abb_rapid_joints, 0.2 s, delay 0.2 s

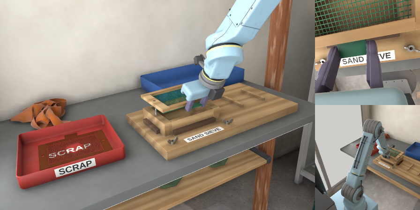R joints -6 32 9 115 -68 14 -110, 594 100 909, 47 0 -88, 0 -100 0, 39. Torso joints 492. Camera 3 541 1230, 82 -41 -40, -48 -88 -7
MoveAbsJ [-5.7,31.9,9.2,115.4,-68.3,13.7,-109.7], vmax, fine, tool0;
g_MoveTo 38.9;
Set_torso [491.7];

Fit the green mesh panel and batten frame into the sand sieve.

MoveAbsJ [-3.2,33.6,12.1,112.1,-66.6,15.9,-113.8], vmax, fine, tool0;
g_MoveTo 29.6;
